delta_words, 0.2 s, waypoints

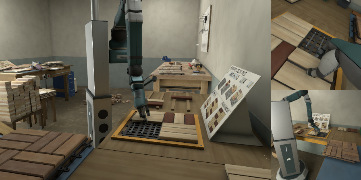R 56 331 877, 35 93 12, -25 21 -94, 27, tips 15 18 124, 15 74 125, 6 45 63. Base. Camera 366, 0 22 98, 100 0 0

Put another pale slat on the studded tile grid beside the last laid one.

R right 1 away 1 tipaway 0 close 2t500499500i500501500m500500500 B500500500
